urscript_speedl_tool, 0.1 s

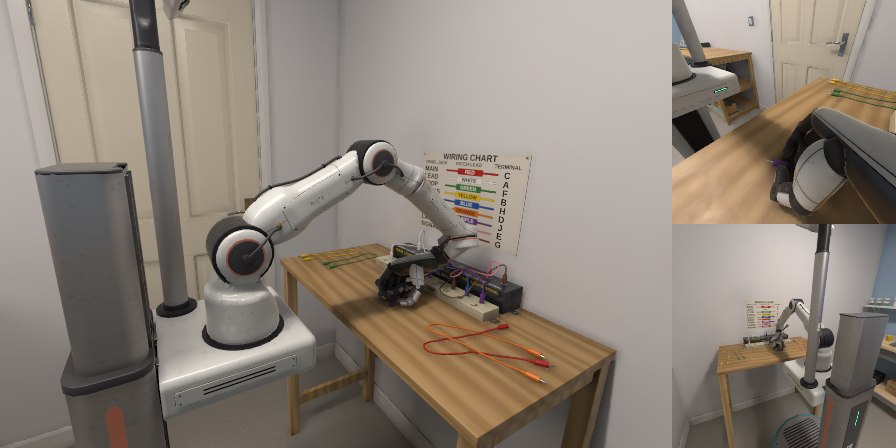R 178 469 892, -36 82 -44, -78 -1 63, 7, tips 25 46 155, 26 87 157, 9 62 106, -14 57 93, -30 55 85. Base. Camera 472, 0 24 97, 100 -1 0

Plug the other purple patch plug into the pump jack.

speedl(in_tool([-0.012, -0.004, 0.018, 0.00, 0.00, 0.00]), a=5)
rq_move(241)
set_thumb([0.000, 0.000, 0.000])
set_index([0.000, 0.000, 0.000])
set_middle([0.000, 0.000, 0.000])
set_ring([0.000, 0.000, 0.000])
set_little([0.000, 0.000, 0.000])
set_base([0.000, 0.000, 0.00])
